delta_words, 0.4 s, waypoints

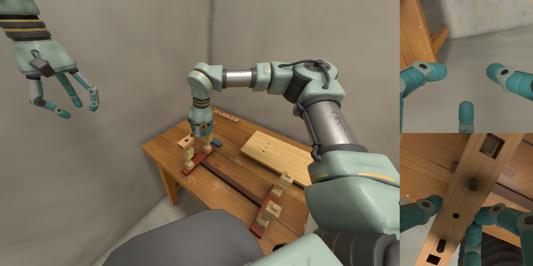R 0 377 433, -3 100 7, 69 7 -72, 25, tips 0 -35 147, 12 10 142, -3 11 141. L -323 178 315, 0 100 0, -36 0 -93, 48, tips 0 32 146, 28 -16 147, -28 -16 146. Base. Head -19 40. Camera 576, 0 65 76, 100 0 0

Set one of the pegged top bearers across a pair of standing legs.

R right 2 down 1 away 1 close 15t500534484i503481495m496475494 L right 0 tipaway 0 open 1t500501500i500500501m500500500 B500500500
